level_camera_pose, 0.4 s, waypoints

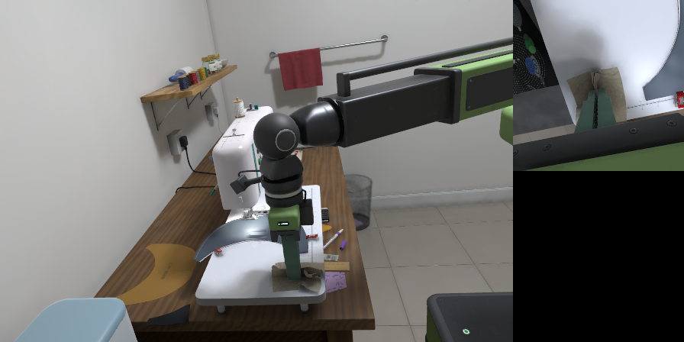R 7 415 560, 0 100 -1, 14 1 99, 3. Camera 1253, -5 35 93, 99 15 0
R502604390500600499514501599003

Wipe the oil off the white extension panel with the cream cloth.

R490604395500600500514500599006
